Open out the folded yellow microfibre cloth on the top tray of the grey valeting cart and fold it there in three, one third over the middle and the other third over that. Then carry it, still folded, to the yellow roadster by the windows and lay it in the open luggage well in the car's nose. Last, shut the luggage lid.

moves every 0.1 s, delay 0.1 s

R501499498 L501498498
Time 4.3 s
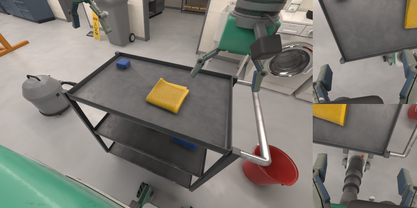C547 R542545312500600500592500461116e610486261 L447535370500600500592500462116e386485311 E523547

B501505500
B504517500
L499499500 B507533499
B510547499
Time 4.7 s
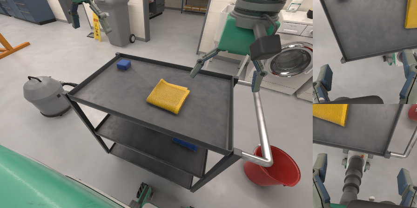C547 R541545312499600500592501461116e609486262 L447534370499600500592501461116e384485312 E523547

R490499504 B512555499
B512556499
L496500500 B511550499
B508539500
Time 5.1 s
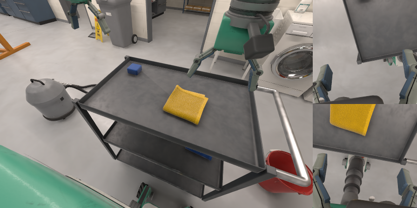C547 R540545312500600500592499461116e611485261 L446536371500600499592500462116e387486310 E523547

R508498495 B505523500
hold
hold
hold
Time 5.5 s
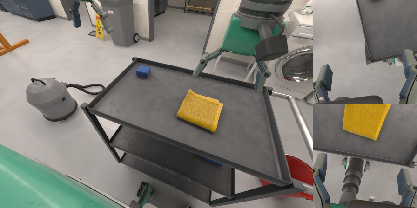C547 R544545311501600500592499461116e615485259 L450536369500600499592499461116e390484310 E523548

hold
hold
hold
hold
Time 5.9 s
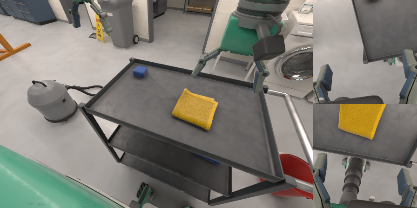C547 R542545312500600500592500461116e610486261 L448535370499600500592501462116e386484312 E523547

hold
hold
hold
R503499498500499500495 L505498497500500500495 B500500500
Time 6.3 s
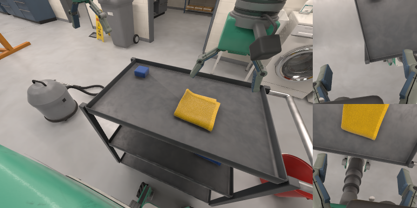C547 R542545312500600500592500461116e610486261 L447536370500600500592500462116e386485311 E523547

R504500499501498500490 L506500497500500500490
R506501500501497500500 L510503496
R509502500501496501485 L515505495501501501492
R513504500502494501500 L523506493
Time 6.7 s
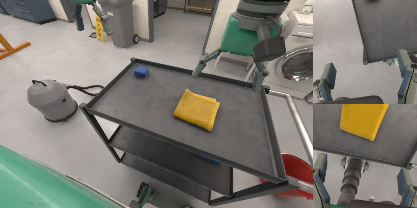C547 R543546312500600501593500464111e611486261 L450537369500600500592500461103e387484312 E523547

R516505500503493501494 L528508491501500501495
R518505500503491500500 L532510490500501501500
R520505501503490500496 L534511490501501501495e524496512
R522507501503489501500 L538513489501501501500e527496513
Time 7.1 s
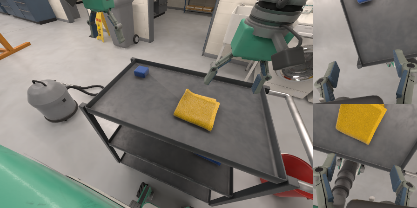C547 R550548313499600504597502475093e617489259 L462541366498600500592502460093e394481314 E523547

R524508502504488501495 L541514488501501501495e532496513
R526508502504487501500 L545515487501501501500e537495513
R527508502504487501495 L547516486501501502495e541496513
R528509502505486501500 L549517485e545497512
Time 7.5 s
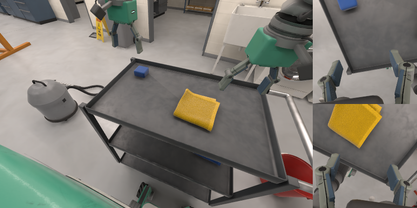C547 R559552314496600509600504493083e625494255 L479548362495600502591505459083e406479319 E523547

R528510502505486501495 L551517485501501501495e547499511
R529510503505485501500 L552518485501502501500e550502511
R530509503505485500495 L552518485501502501495e552504509
R530510502505485501500 L552519485501501502500e554507507
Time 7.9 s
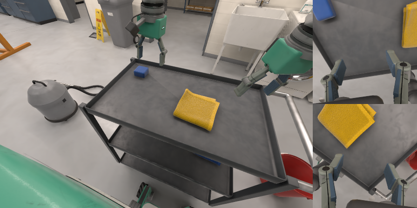C547 R571557316492599514599506514073e634500249 L500556357493600503590508457072e425478323 E523547

R530510502505485501495 L553519485502501502495e555510505
R530510503505485501500 L552519485
R529509503504485501496 L551518486501502501495
R527509503504486501500 L550517486501502501500
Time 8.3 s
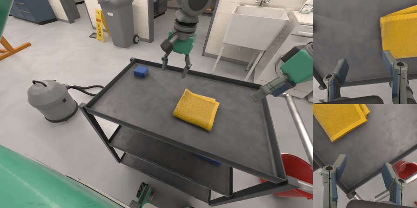C547 R583561318487597519593506535063e642507242 L521564351490599505589511456062e447481325 E523547

R525508503505486500495e513520488 L548517486501502501495e551521497
R520507502504489500500e513539494 L544516487501501501500e546523496
R511503501502494500500e508537500 L539515489501501501500e541522494
Re503521502 L525510493e528516495
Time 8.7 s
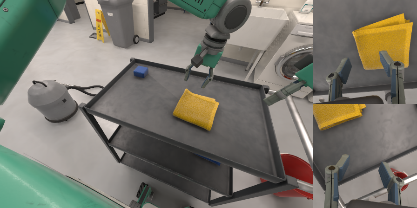C547 R593565319482596521586504551058e647517237 L541572346487599506588514455056e468488324 E523547

L509503497e512509499
hold
hold
hold
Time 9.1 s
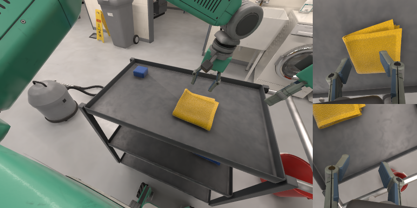C547 R593565319483596521585504552058e648522237 L545574345487599506588515454056e474491322 E523547

hold
R499498499 L498498499
R499497498 L498497499
L498497499
hold
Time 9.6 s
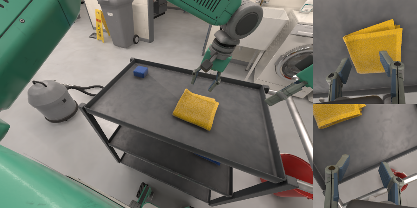C547 R593565319483596521585504552058e648522237 L545574345487599506588515454056e474491322 E523547

L498498499
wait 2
R499499501501501500500
R499499505502503500500
R500500510504506501500
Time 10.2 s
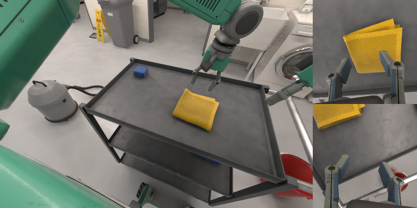C547 R593565319483596522586504551058e648522237 L545573345487599506588515454056e474490322 E523547

R500501515507509501500
R501501519509511502500
R501500523511513503500
R502499527513515504500
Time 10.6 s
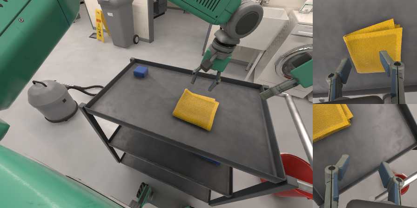C547 R594566326484593534592501539058e648523237 L545573345487599506588515454056e474491322 E523547

R502498530515516506500
R501496532517516508500
R499493533519516510500
R497489533521515512500
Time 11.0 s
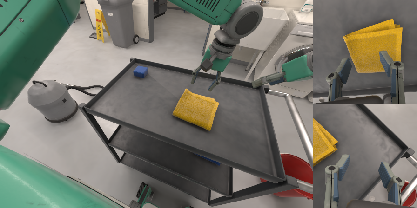C547 R595565339486582556598505518058e648525238 L545573345487599506588515454056e474490322 E523547

R494485533523513514500e501509500
R492481531524510517500e500509501
R487474528525505519500e500510501
R483469522525500520500e502510498
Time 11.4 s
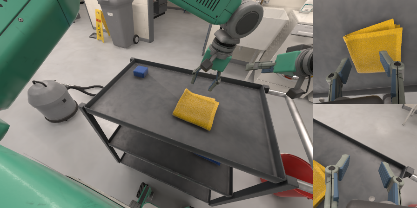C547 R592559353482557580597523506058e648529238 L545573345487599506588515454056e474490322 E523547

R479464515525495519500e501508499
R476460507524490516500e502506497
R473460498522484512500e501504498
R472459490520480508500e502502496
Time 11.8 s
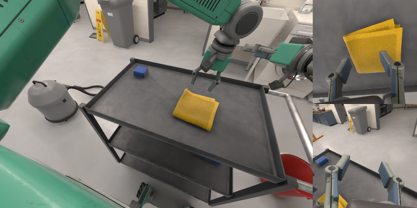C547 R585548358467525591589540521058e649532238 L545573345487599506588515454056e474491322 E523547

R472464482517477503500e502500496
R473471476515475498500e502499496
R476480471512475493500e502495495
R478493467507474488500e502495495
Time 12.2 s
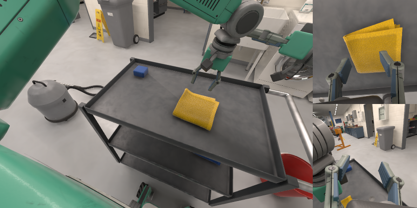C547 R574532351436500577573534560058e650531236 L545573345487599506588515454056e473491322 E523547

R484504466503476484500e502497495
R492515468499479481500e502497495
R500524470495482478500e501497497
R508529473492485476500e501496497
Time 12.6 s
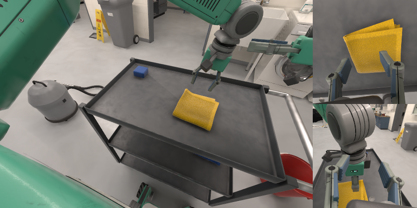C547 R569536337417516553555517581058e651529233 L545573345487599506588515454056e474491322 E523547

R516532476490489474500e501494496
R525534479488493474500e501495496
R531533482487497474500e500497499
R536530485488500474500e500497499
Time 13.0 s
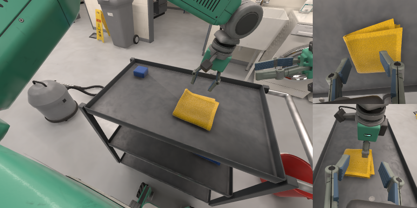C547 R577550328423551537549512586058e652526230 L545573345487599506588515454056e474491322 E523547

R539526487488502475500e500496499
R541522489489504477500e500496499
R540517490490506479500e500497499
R537512491491507481500e500497499
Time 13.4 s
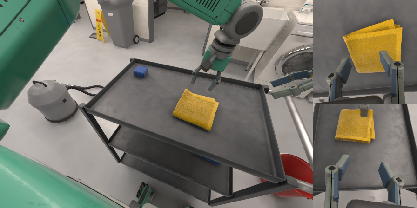C547 R594561323446579529556508583058e652525228 L545573345487599506588515454056e473491322 E523547

R533508492493507483500e500498499
R528505494494507486500e500498499
R523503495495506489500e499498502
R517501496497504491500e499500503
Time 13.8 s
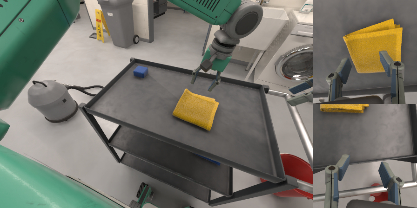C547 R608565320468591525565503576058e652524227 L545573345487599506588515454056e473490322 E523547

R510499497498502494500
R504499498
R500498499500501499500
hold
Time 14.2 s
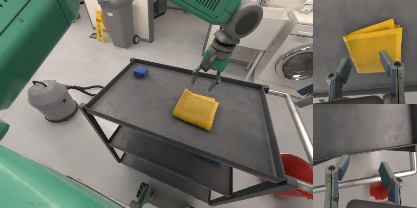C547 R612565320475594523568500574058e652523227 L545573345487599506588515454056e473490322 E523547

R498498499500500500500
hold
R498499500500500500495 L500500499501500500495
R497500500 L504501498
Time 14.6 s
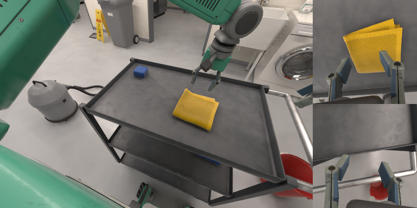C547 R612565319475594523568500573058e652523227 L545573345487599506588515454056e473490322 E523547

R496501500500500500491 L510503496500500500491
R495502501 L515505494500500500500
R494504501500500500494 L520508494501501500496
R493505501 L524509493501501501500
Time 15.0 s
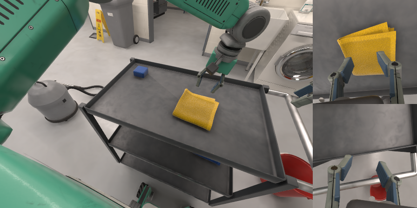C547 R611567320475594523568500573045e652523227 L550575343487599507588515454044e478493321 E523547

R493505501500500500497 L525510492501501501497
R493505502 L525509492
R493504502500500500496 L521508493501501500496
R494503501 L518506495e520521493
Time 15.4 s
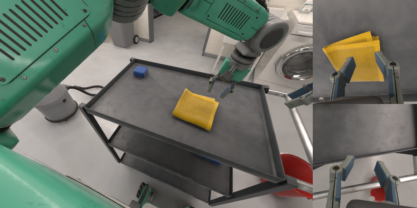C547 R609569321474594523568500573038e652524229 L561580341485599508587517453036e488499317 E523547

R495502500 L512504496e515518496
L505501498500500500500
R497499500 L501500499
hold
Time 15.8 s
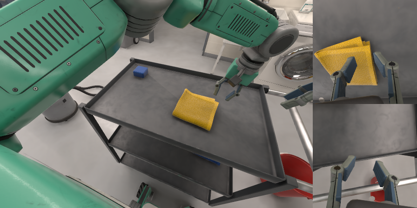C547 R607571321474594523568501573038e651525230 L566582340485598508586517453036e493505315 E523547

L498499499500500500497
L498498499500500500497
hold
hold
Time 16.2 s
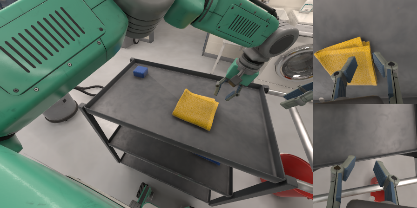C547 R607571321474594523568500573038e651524230 L566582340485598508586518453033e494505315 E523547

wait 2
L496507498
L495516497
L494522497
L494522496
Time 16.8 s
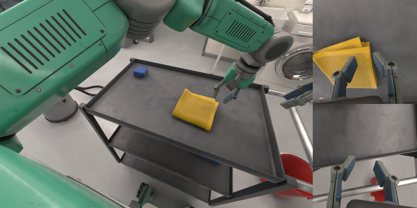C547 R607571321474594523568500573038e651524230 L565586339485598508586518453033e494506315 E523547

L496517497
L498510499
L499505499
L498503499500500500467
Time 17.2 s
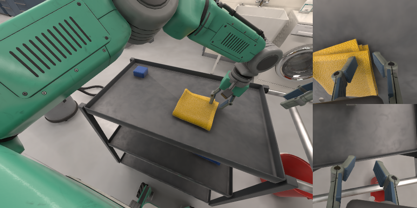C547 R607571321474594523568500573038e651524230 L564593338485598508586518453033e494508316 E523547

L497501500
L496499501
hold
hold
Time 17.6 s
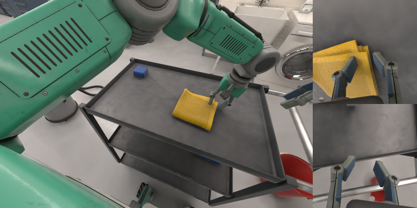C547 R607571321474594523568500573038e651524230 L563594339484598508586518453030e494509316 E523547

hold
hold
hold
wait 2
R493500502498499499500 L495493500500504498500
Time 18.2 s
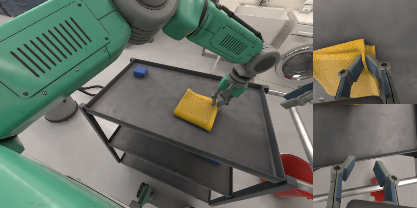C547 R607571321474594523568500573038e651524230 L563594339484598508586518453003e494509316 E523547

R486501505497497498500 L492487500500508496500
R477503510495496497500e488500528 L487479502500513493500e476482513
R471504512493495497500e484500534 L484476502500517492500
R468506514492495497500e481499536 L482477503500519491500
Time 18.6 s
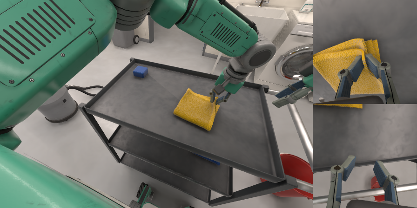C547 R601572324476596517565503576038e648524236 L560588339492599510580512441003e488503319 E523547

R469506515493495496500e478498537 L482480502500519491500
R467508517494495496500e475500538 L480483502501521490500
R464509520494495495500e469501542 L478483502502523489500
R462511522494494495500e464503544 L475484502503524488500
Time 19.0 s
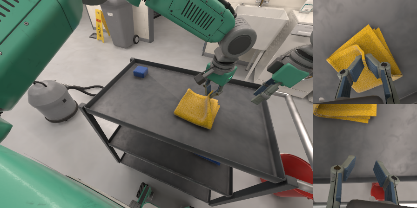C547 R588576331480598505559508580038e640523251 L553581340509599512561504421003e472494325 E523547

R460513523494493495500e460505543 L474486501503524488500
R460513523494494495500e457505540 L476487501503523488500
R462513523494494495500e454506537 L479489501503520489500
R467511521495495495500e455506532 L485491500503515492500
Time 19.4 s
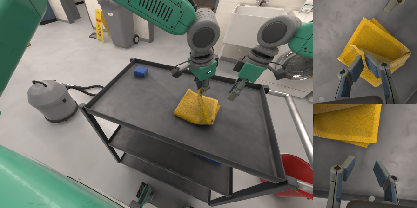C547 R573582340487599494553512584038e624524268 L544576341530595510532500405003e452490330 E523547

R472510517496495496500e458508528 L490494499502510495500
R479506512498496497500 L495497499501505498500
R487504507499498499500 L498498499500502499500
R494501503
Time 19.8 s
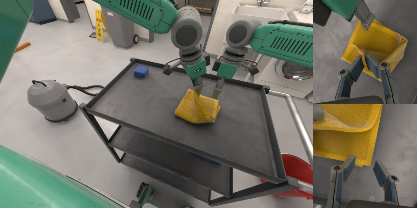C547 R563586347493599488548514587038e608526278 L540574341537593508520500402003e442491332 E523547

R499499500500500500500
hold
hold
hold
hold
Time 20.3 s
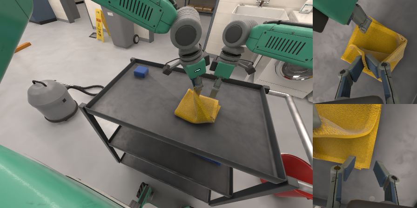C547 R562586348493599487547514587038e606526280 L540574341537593508520500402003e442491333 E523547

L501499499
R502498498
L501499498
R501499499
hold
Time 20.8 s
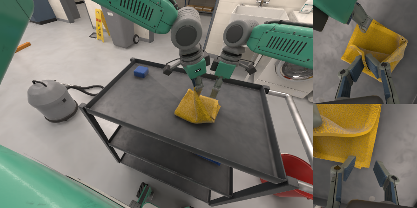C547 R562586348493599488547514587038e606526280 L541574341537593507520500402003e442491333 E523547

hold
R500505499
R500511499
R500516499
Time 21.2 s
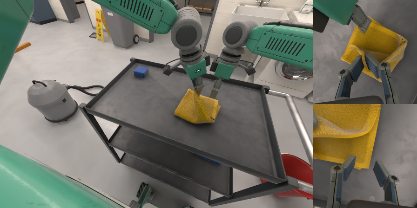C547 R562588348493599487548514587038e606526280 L541574341537593508520500402003e442491333 E523547

R501517499
R501514498
R500508498e498510502
R500504499
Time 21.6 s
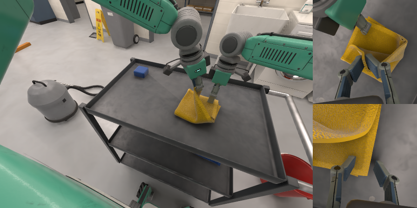C547 R562595348493599487548514587038e606530280 L541574341537593508520500402003e442491333 E523547

R500503499500500500462
R499500498
R498499496 L500499499
hold
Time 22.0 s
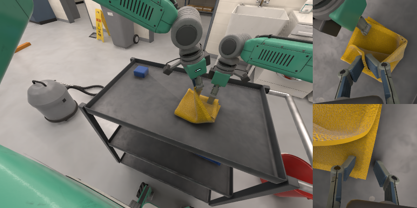C547 R562595348493599487547514587037e606531280 L541574341537593508520500402003e442491333 E523547

hold
hold
hold
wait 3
R502494498501499500500 L497495501501503500500
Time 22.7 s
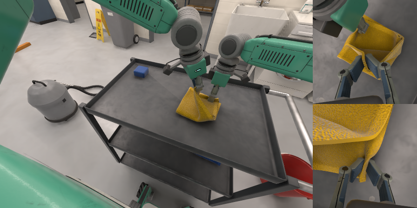C547 R562595348493599487548514587005e606531280 L541574341537593508520500402003e442491333 E523547

R504487498502499500500 L492490503501505501500
R506477498504498500500 L487483507501509501500
R508469497505497500500e511486493 L483478509501511501500
R511462497506497499500e513484491 L480473512502513502500
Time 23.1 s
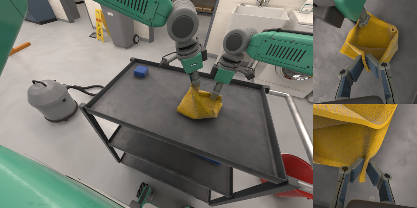C547 R563589347493599491546511588005e608528279 L537570343537593505511502401003e438491333 E523547

R512459497507497499500 L479471513503514502500
R513457497507497499500 L482469514504514503500
R515455498507497500500 L485468515505513503500
R519451498508497499500e513479486 L488464521506513504500e495499499
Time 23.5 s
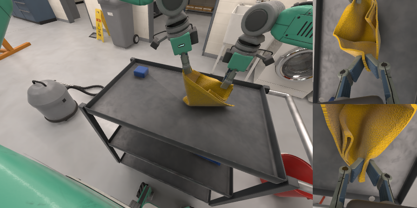C547 R569573346495600501542502591004e615519274 L529558349535594503492506400003e428492333 E523547

R523446499509498499500e514479484 L490459527508513504500e500498499
R524442501510498498500e512478484 L493457531509512505500e507496498
R525442502511498498500e509477485 L496458533510511505500
R523449504511499497500e505480488 L500463532509509504500
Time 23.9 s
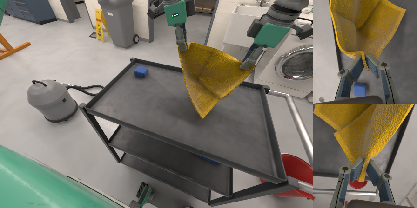C547 R578551347496599514539489591004e621509267 L525542361530595507474515405003e427490332 E523547

R520457507510499497500e502484491 L503469530509507503500
R515467511509499497500e497489497 L507476527509504502500
R513473515509500497500e495492500 L508481526509502501500
R513478518509500496500e493495503 L509484526510501500500
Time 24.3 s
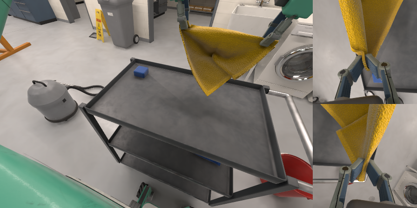C547 R585535351499596527537475590004e623502262 L527531374527595515465525410003e433487331 E523547

R514479520509500496500 L509485527511500500500
R514482521509501495500 L508487526511499500500
R514483521509501496500 L508488525511499499500
R512485519508501496500 L507490522510499499500
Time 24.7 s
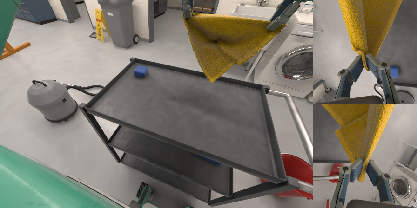C547 R590527360504592539535462586004e620499263 L531525384527592528464537414003e440486330 E523547

R511488516506500497500 L505492520509499500500
R509492512505500497500 L503494514507499500500
R507495508504501498500 L501495510505499500500
R505497503 L498497505503499500500
